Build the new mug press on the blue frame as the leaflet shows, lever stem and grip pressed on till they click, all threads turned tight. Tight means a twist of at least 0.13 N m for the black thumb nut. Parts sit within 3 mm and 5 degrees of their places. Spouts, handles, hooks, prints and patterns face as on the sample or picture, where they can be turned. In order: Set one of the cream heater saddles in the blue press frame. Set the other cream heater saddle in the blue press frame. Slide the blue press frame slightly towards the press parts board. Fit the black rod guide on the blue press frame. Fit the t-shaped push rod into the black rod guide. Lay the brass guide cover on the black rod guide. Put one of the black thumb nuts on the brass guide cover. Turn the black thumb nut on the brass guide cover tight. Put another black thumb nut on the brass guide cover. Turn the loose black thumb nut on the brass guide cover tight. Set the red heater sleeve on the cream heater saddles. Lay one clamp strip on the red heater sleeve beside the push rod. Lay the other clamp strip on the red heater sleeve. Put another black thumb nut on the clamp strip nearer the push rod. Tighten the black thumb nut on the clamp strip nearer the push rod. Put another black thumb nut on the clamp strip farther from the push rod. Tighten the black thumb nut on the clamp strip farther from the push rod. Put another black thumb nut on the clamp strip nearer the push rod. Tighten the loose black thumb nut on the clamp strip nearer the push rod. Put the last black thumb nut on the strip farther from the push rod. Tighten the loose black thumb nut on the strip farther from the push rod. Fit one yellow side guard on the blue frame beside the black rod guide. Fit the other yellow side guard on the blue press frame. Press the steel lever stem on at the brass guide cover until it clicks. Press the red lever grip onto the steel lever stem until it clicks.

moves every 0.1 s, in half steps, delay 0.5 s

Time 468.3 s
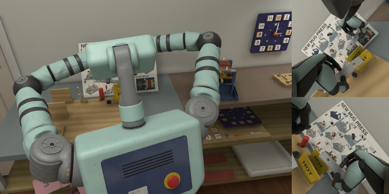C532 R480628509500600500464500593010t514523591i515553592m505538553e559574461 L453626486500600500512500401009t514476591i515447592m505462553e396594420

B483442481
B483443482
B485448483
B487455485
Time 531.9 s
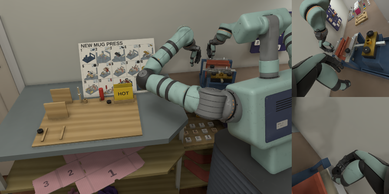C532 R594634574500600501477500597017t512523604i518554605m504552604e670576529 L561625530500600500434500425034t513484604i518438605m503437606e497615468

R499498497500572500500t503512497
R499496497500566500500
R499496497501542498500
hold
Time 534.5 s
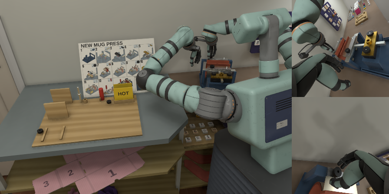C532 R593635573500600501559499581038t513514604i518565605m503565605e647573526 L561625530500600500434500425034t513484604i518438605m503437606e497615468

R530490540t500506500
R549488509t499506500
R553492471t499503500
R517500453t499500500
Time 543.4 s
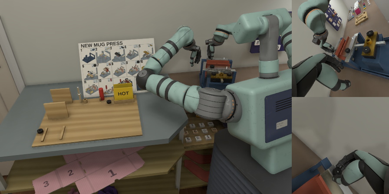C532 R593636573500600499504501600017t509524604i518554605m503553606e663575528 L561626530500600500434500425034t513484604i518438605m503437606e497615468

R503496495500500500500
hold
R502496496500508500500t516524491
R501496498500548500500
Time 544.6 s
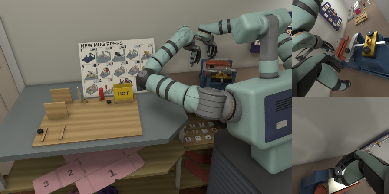C532 R593636574500600500581500558015t506526604i519552605m504554606e639575525 L561626530500600500434500425034t513484604i518438605m503437606e498615468

Rt501498500m500501500
Rt502498500i500502500m500501500
R502496496t502497500i500502500m500502500
Rt502494500i500505500m500505499
Rt504492501i499509500m500508499
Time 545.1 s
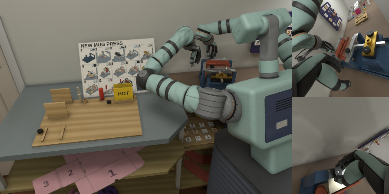C532 R593636574500600500582500557015t505525604i519553605m503554606e639576524 L561626530500600500434500425034t513484604i518438605m503437606e497615468

Rt505494501m500505499
Ri499503500
Rt503499500
Rt502500500
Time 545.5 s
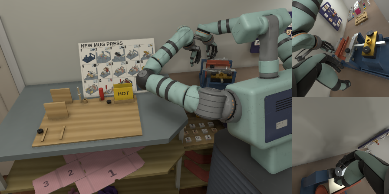C532 R593636574500600500583500556021t506523604i519556605m503557606e638576524 L561626530500600500434500425034t513484604i518438605m503437606e497615468

hold
hold
hold
hold
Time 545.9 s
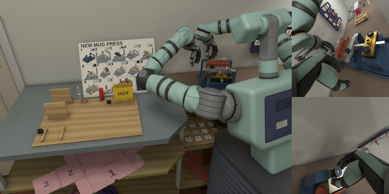C532 R593636573500600500583500556035t511516605i518563605m503563605e638576524 L561626530500600500434500425034t513484604i518438605m503437606e497615468

hold
R504498500
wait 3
R502474496500496500500 L473496505500490500500t500503500i500497500m500497500
R502456496500488500500 L444496512500480500500
R499460497500470500500 L425494514500474500500
R497474497500454500500 L420494516500472500500
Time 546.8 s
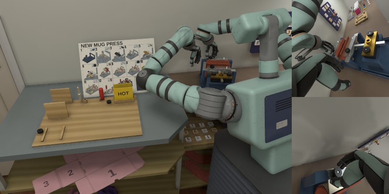C532 R593636574500600500583500556034t512516605i518562605m503563605e639576524 L561626530500600500434500425034t513484604i518438605m503437606e497615468

R497482497500446500500 L424496516499474502500
R497486497500444500500 L439498514501478503500
R495484496500446500500 L465496508502486501500
R495482496499450502500
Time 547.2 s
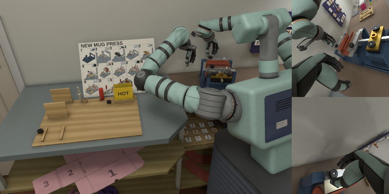C532 R593630574500600500578500563034t512516605i518562605m503563605e639573523 L553625532501600500442500419038t513486604i518435605m503435606e495615466

R498488495499470502500
R502494496 L503498497499500502500
R501496498500498500500
hold
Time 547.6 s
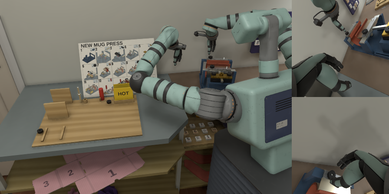C532 R592627573501600500546500589034t512516605i518562605m503563605e649569523 L537625536500600500458500409039t513486604i518435605m503435606e491614460

hold
hold
L504494500
L506494501
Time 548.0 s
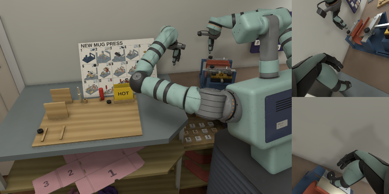C532 R591625573500600500529500596034t512516605i518562605m503563605e654568524 L537625536500600500459500409039t513486604i518435605m503435606e491614459

hold
hold
hold
B499503501
B497513506
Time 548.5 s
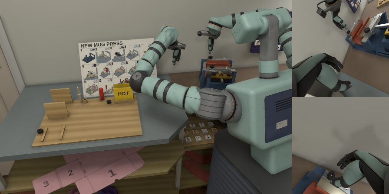C532 R591625573500600500529500596034t512516605i518562605m503563605e655568524 L537625536500600500459500409039t513486604i518435605m503435606e491613460

B494528513
B491541520
B488550524
B487553525
B488550523
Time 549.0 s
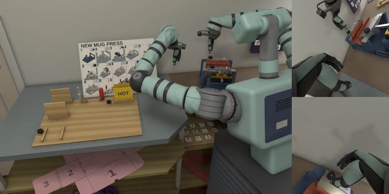C532 R591625573500600500529500596034t512516605i518562605m503563605e654568524 L537625536500600500459500409039t513486604i518435605m503435606e491613460

B491541520
B494528514
B497513507
B499508504
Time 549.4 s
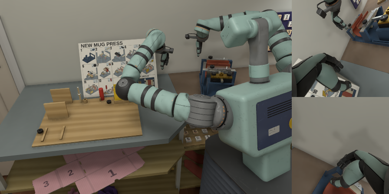C532 R568625561500600500523500597034t512516605i518562605m503563605e634568515 L516625521500600500464500407039t513486604i518435605m503435606e474613442

B499514506
B499526512
R486492487503500499500 B498538518
B497549522
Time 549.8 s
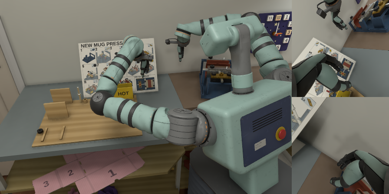C532 R543625545501600500517500598034t512516605i518562605m503563605e613569505 L493625502500600500470500405039t513486604i518435605m503435606e458613423

B497556525
B497560528
B496562529
B496562528
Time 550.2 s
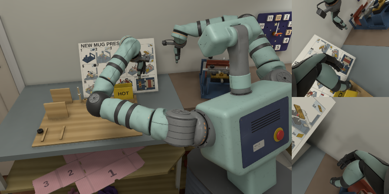C532 R536626543499600499515501599034t512516605i518562605m503563605e604568502 L488625499499600499472499404039t513486604i518435605m503435606e451613416

B496559527
B497553525
B497545522
B498536517
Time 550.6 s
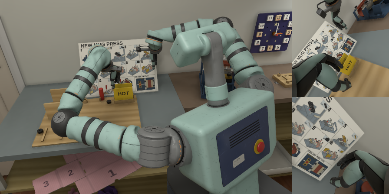C532 R502625523500600500507500600034t512516605i518562605m503563605e575568489 L458625476500600500479500402039t513486604i518435605m503435606e429613391

B499525512
B499513506
hold
hold
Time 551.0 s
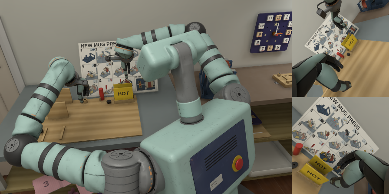C532 R469625500500600500499500600034t512516605i518562605m503563605e545568473 L428625449500600500488500401039t513486604i518435605m503435606e408613363

L504496500
hold
hold
hold
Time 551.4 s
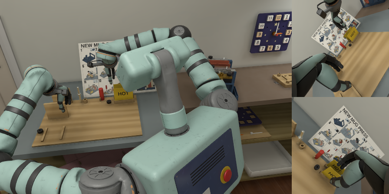C532 R455625489500600500495500600034t512516605i518562605m503563605e532569465 L416625436500600500491500400039t513486604i518435605m503435606e399613350

hold
hold
hold
R500502500500496500500 L498500499
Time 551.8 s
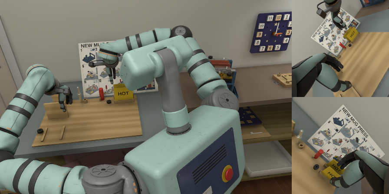C532 R456625490500600500495500600034t512516605i518562605m503563605e532568465 L417625437500600500491500400039t513486604i518435605m503435606e399613350

R491522511500480500500t501499500i500501500m500501500 L476512504500496500500
R479544526500462500500 L451524511500490500500
R473558536500450500500 L432532515500488500500
R469562539499444502500 L423532515500488500500
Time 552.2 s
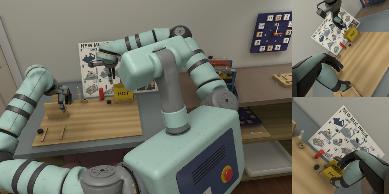C532 R456625490500600500495500600034t512516605i518562605m503563605e532568465 L417625437500600500491500400039t513486604i518435605m503435606e399613350

R472572531499444502500 L420530516502486501500
R482580525501448503500 L420532516501486503500
R491574514501460503500 L421536514499486502500
R498560504499476502500 L425542514499486502500
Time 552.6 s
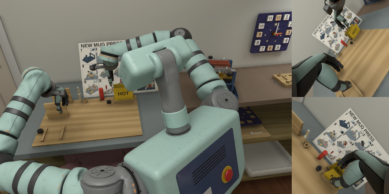C532 R453631492501600500480500598035t513515605i518563605m503563605e532573468 L411628438500600500495500400039t513486604i518435605m503435606e399615350

R500534500500488500500 L435552512501484503500
L447564509501484503500
L469562505502488501500
L488552501502492501500
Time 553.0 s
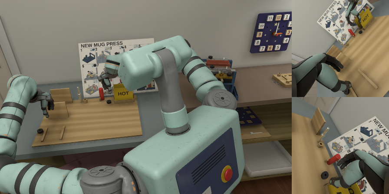C532 R447647500501600500442500582036t513515605i518563605m503564605e534586475 L393636442501600500505500400039t513486604i518435605m503435606e399619352

L500528500501494503500
hold
hold
hold
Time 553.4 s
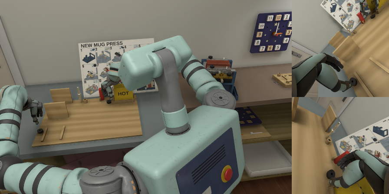C532 R446656501501600500433501574036t513515605i518563605m503564605e534591477 L378648446501600499516499401039t513486604i518435605m503435606e401624355

hold
hold
hold
hold
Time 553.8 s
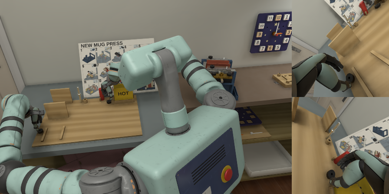C532 R446656501501600500433500575036t513515605i518563605m503564605e534591477 L376656446500600500520500402039t513486604i518435605m503435606e402628355

hold
R502514496501500503500 L502512496
R502530496 L502528496
R501532498 L501532498
R503526499 L501526498
R503512499 L503514499
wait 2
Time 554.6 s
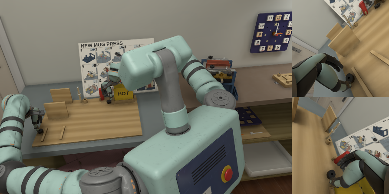C532 R446657501500600500433500575036t513515605i518563605m503564605e534592477 L376657446500600500520500402039t513486604i518435605m503435606e402629354

R503498497
hold
L502496496
hold
